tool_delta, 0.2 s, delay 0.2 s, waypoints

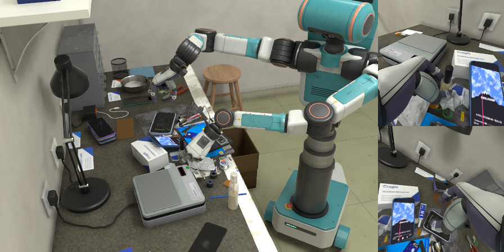R -133 702 1262, 0 100 0, -99 0 12, 50, tips 15 15 122, 23 80 123, 6 80 123, -8 31 78, -18 32 70. L -61 867 1113, -50 78 37, 49 -10 87, 21, tips 17 -23 123, 25 -61 123, 6 -59 123, -8 -29 64, -17 -31 56. Camera 909, -3 55 83, 100 5 0

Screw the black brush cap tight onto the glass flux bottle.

R501499500500500500501t500500500i500500500m501500500r500500499l500500501 L499500501500500500503t500502500i500499500m500498500r500500501l500501500
